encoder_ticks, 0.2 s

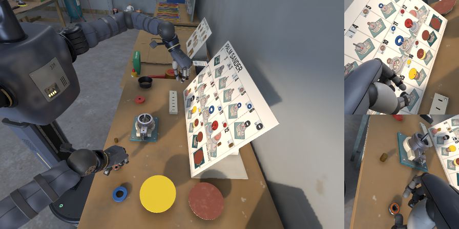R joints 58 63 -77 129 77 -50 -13, 375 -133 26, 0 0 -100, 26 97 0, 21, tips 17 22 107, 17 72 108, 6 44 75, -10 40 66, -21 39 59. L joints 100 68 -91 109 86 -59 15, 545 273 199, 2 0 -100, -88 48 -1, 2, tips 15 -35 124, 16 -60 126, 6 -43 74, -10 -41 66, -21 -39 59. Torso joints 683. Base. Camera 624 -430 656, -10 70 -70, 98 20 6
2706,2764,1169,3512,2923,1480,1897,21,17,22,107,17,72,108,6,44,75,-10,40,66,-21,39,59,3183,2819,1009,3284,3031,1371,2213,2,15,-35,124,16,-60,126,6,-43,74,-10,-41,66,-21,-39,59,683,0,0,2048

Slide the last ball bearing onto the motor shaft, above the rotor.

2706,2764,1169,3511,2925,1480,1895,21,17,22,107,17,72,108,6,44,75,-10,40,66,-21,39,59,3178,2874,1055,3189,3229,1313,1876,2,15,-35,125,15,-59,126,6,-43,74,-10,-41,66,-21,-39,59,683,0,0,2048
